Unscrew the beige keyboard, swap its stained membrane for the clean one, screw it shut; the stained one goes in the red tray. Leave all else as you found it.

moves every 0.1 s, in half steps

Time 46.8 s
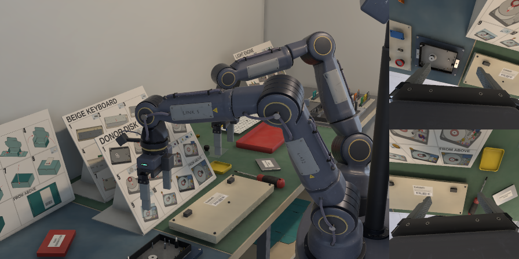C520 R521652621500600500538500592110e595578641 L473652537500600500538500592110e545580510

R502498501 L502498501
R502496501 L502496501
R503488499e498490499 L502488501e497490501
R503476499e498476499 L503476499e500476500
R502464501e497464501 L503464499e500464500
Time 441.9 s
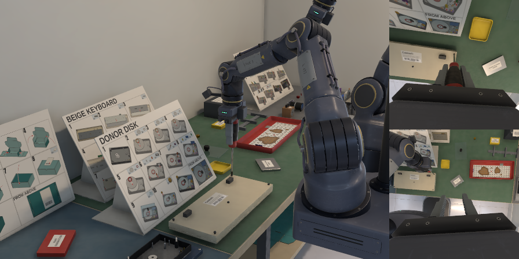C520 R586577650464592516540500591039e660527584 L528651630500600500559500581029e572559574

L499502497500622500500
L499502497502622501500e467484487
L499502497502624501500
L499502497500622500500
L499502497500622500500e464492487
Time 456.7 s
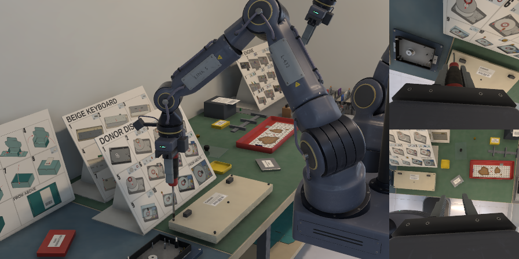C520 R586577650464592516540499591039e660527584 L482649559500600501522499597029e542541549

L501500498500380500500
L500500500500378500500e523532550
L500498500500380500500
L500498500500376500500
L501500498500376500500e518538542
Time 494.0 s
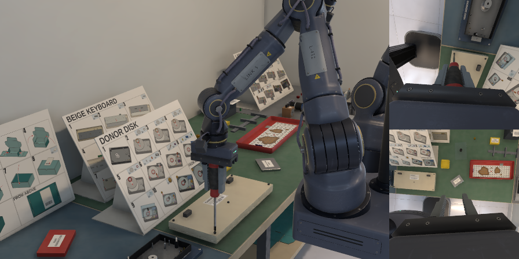C520 R586577650464592516540499591039e660527584 L509649541500600500408500538029e565537553

L501504498500430500500
L501510498502480501500
L502508496502546501500
L502502496500596500500
L502502496500620500500e472464443
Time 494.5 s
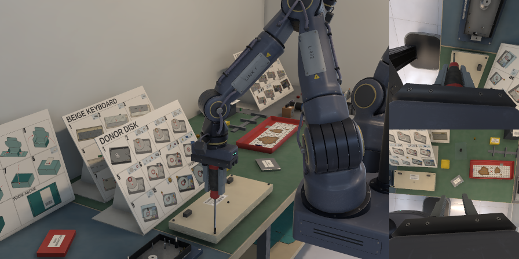C520 R586577650464592516540500591039e660527584 L510650541500600500420500559029e564537553

L502502496503622499500
L502502496502622501500
L502502496502624501500e467472438
L502502496502624501500
L502502496500626500500
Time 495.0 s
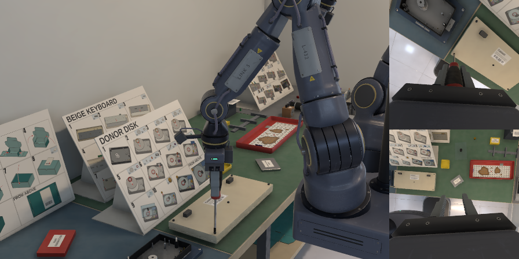C520 R586577650464592516540500591039e660527584 L510650540500600500518500598029e556529537

L500502496500624500500
L500502496503624499500
L500504496503624499500e466494446
L501504498500626500500
L501502498500624500500
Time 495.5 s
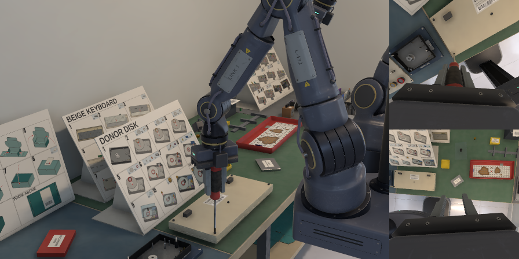C520 R586577650464592516540500591039e660527584 L510651540500600500597500526029e548526523

L499502497501624498500
L499504497503622499500
L501504498502624501500e475504464
L500504500502624501500
L500502500500624500500
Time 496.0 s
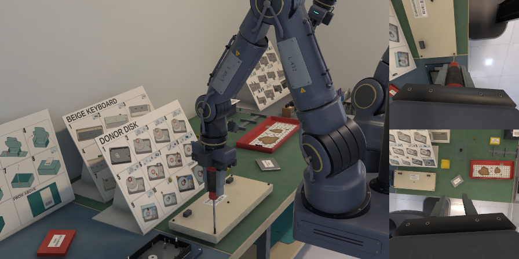C520 R586577650464592516540500591039e660527584 L509651540500600500566500425029e542526512

L500504500500622500500
L503504499500624500500
L503504499502624501500e482506478
L501504498501618498500
L500504500501576498500
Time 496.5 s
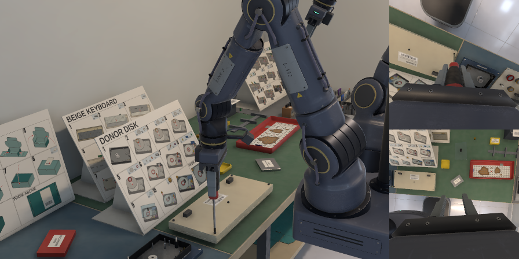C520 R586576650464592516540500591039e660527584 L509651540500600501467501406029e537528505

hold
L503502499500506500500
hold
hold
L501496498
L501492498500494500500
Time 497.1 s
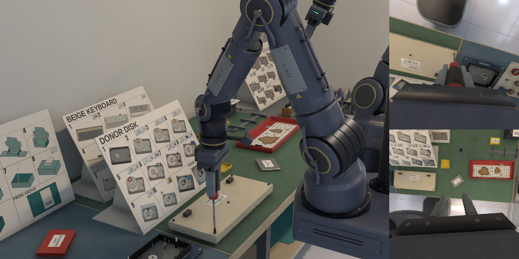C520 R586577650464592516540499591039e660527584 L509651540500600501462501408029e536528504

L501492498500452500500
L501494498500406500500
L503498499500382500500
L504498497500376500500e520494529
L502498496501376498500
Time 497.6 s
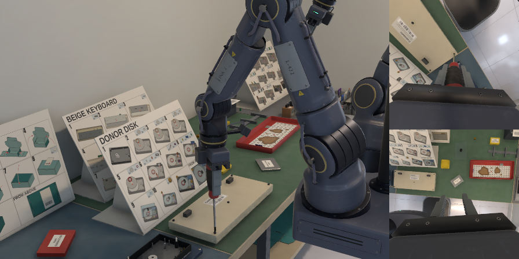C520 R586576650464592516540499591039e660527584 L509650540500600501540501408029e540527507

L502498496501380498500
L503500499498380499500e521496534
L503500499498380499500
L503498499500380500500
L503498499500378500500e525498541
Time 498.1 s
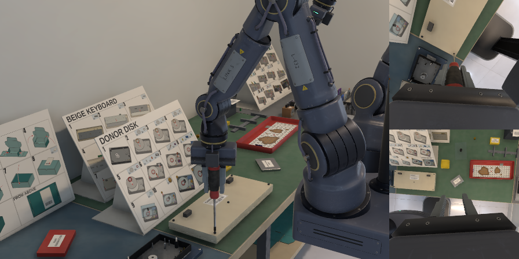C520 R586577650464592516540499591039e660527584 L509650540500600501600500495029e545526516

L503500499499378497500
L503500499499378497500
L503498499500380500500e530504549
L502498501500380500500
L502498501500378500500
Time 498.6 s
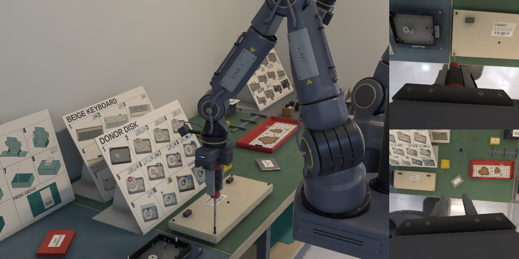C520 R586576650464592516540499591039e660527584 L510650540500600501547499588029e552527529

L502500501500380500500e532516559
L502500501500378500500
L502498501499378497500
L500498500501378498500
L498500499500378500500e529534565
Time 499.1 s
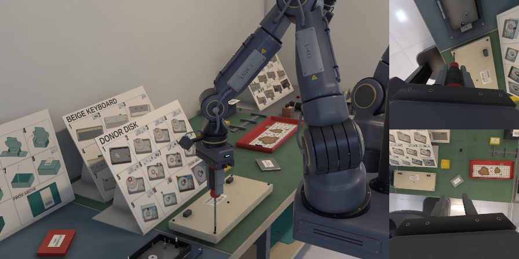C520 R586577650464592516540499591039e660527584 L510650541500600501441500581029e561532545

L499500497500380500500
L500500500500388500500
L501504498500428500500
L501510498500480500500
L502508496500546500500e483488483
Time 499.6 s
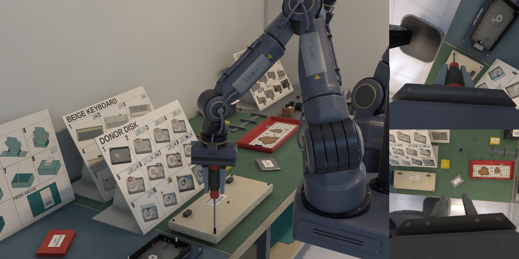C520 R586577650464592516540500591039e660527584 L509651541500600500402500519029e565539556

L502506496500596500500e476472458
L502504496501618498500
L502504496503622499500
L502504496502626501500
L502504496502622501500e468476441
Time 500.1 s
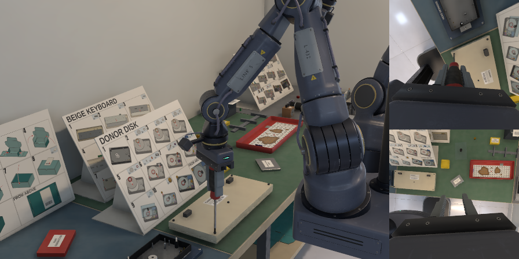C520 R586577650464592516540500591039e660527584 L510651540500600500463500593029e558531541

L502504496502622501500
L502504496502622501500
L502504496501624498500
L499504497501626498500
L499504497503626499500e467494449
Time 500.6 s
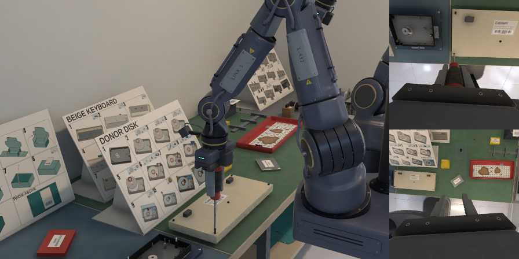C520 R586577650464592516540500591039e660527584 L510651540500600500568500574029e550527527

L502504496503624499500
L501504498502626501500
L501504498502626501500
L501504498503622499500
L501504498501624498500e472504465
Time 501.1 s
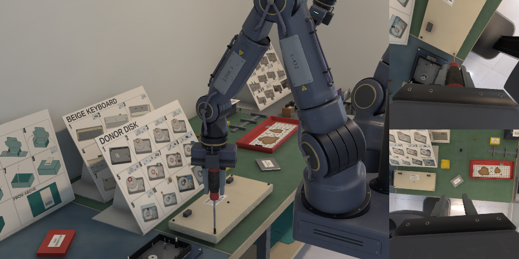C520 R586576650464592516540500591039e660527584 L509651540500600500596500471029e543526514

L500504500500622500500
L500504500500624500500
L501504498503622499500
L501504498503624499500e480506473
L503504499500624500500
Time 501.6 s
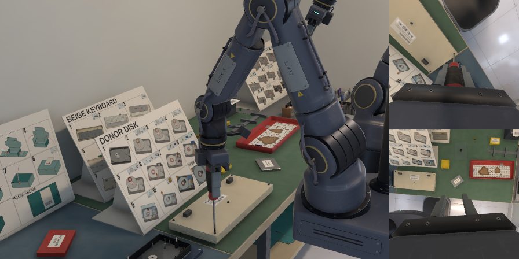C520 R586576650464592516540500591039e660527584 L509651540500600501527501404029e538528506

L502502501500616500500
L503502499500572500500
L501502498501530498500
hold
hold
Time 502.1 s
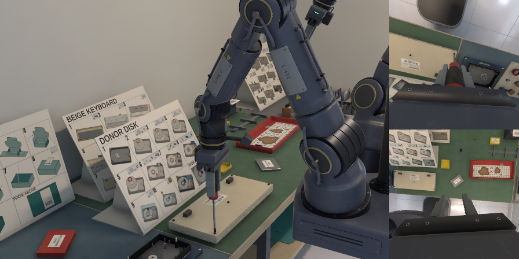C520 R586576650464592516540499591039e660527584 L509651540501600501462501408029e535529503

L503496499
L503492499500492500500
L504492497500450500500
L502494496500406500500
L501498498500384500500
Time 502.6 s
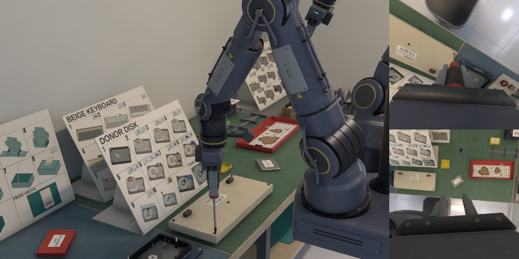C520 R586576650464592516540499591039e660527584 L509650540501600501486501401029e537528504

L501500498500380500500e520494529
L501498498498378499500
L503498499498380499500
L504498497500378500500
L504500497500380500500e521494534
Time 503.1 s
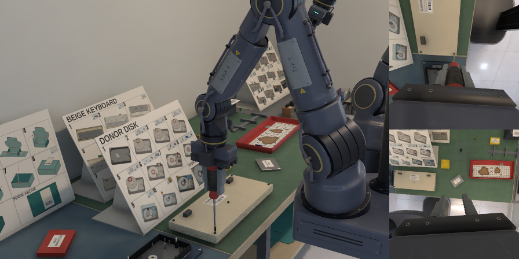C520 R586576650464592516540499591039e660527584 L509650540500600501588500453029e542526511

L503500499501380498500
L503498499500378500500
L503498499498378499500
L503498499499378497500e528502549
L502500501501378498500
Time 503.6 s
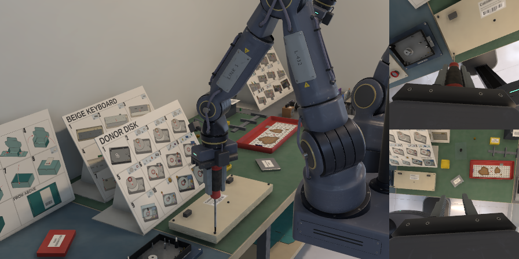C520 R586577650464592516540499591039e660527584 L510650540501600500581499559029e549526522

L502500501500380500500
L503500499498378499500
L501498498498380499500
L500498500500378500500e533516562
L500498500500380500500
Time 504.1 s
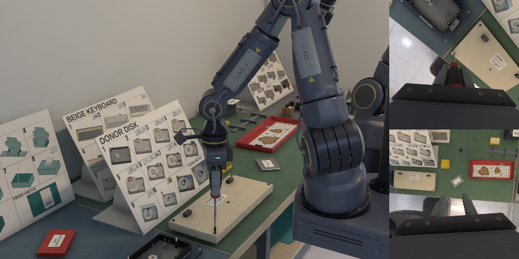C520 R586576650464592516540499591039e660527584 L510650540500600500482500598029e556529536

L500500500500378500500
L500500500500378500500
L500498500500380500500
L500500500500388500500e525538560
L500506500500428500500
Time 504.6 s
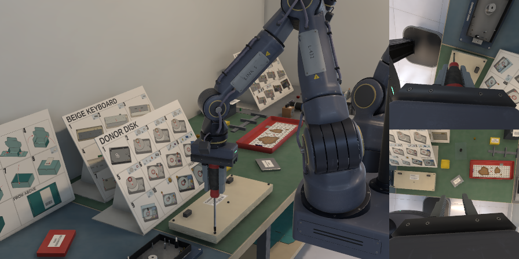C520 R586577650464592516540499591039e660527584 L510650541500600500408500539029e564537553

L499510497500480500500
L502506496500546500500
L502504496502596501500
L503504495502620501500e469466439
L502504496503622499500
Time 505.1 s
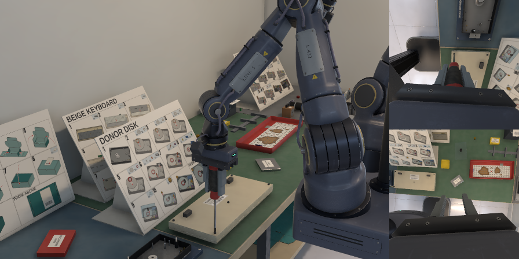C520 R586577650464592516540500591039e660527584 L510651541500600500426500568029e560533547

L502504496500624500500
L502504496500626500500
L502504496503624499500
L502504496503624499500
L502504496502624501500e468490445
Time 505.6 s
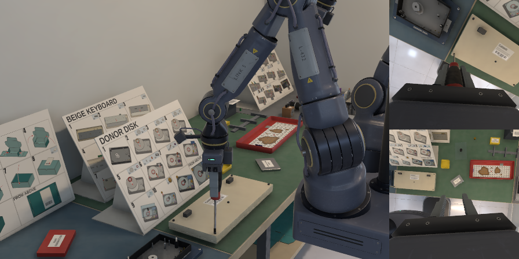C520 R586577650464592516540500591039e660527584 L510651540500600500528500596029e552527531

L502504496502626501500
L499504497503626499500
L499504497501624498500
L501504498502624501500e471500458
L501504498502624501500
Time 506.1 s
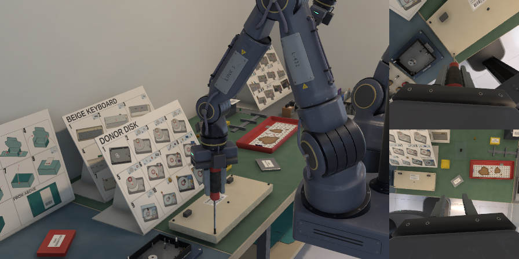C520 R586576650464592516540500591039e660527584 L509651540500600500599500517029e545526518

L501504498502626501500
L499502497501624498500
L500504500501626498500
L500504500500624500500e480506473
L503504499502624501500
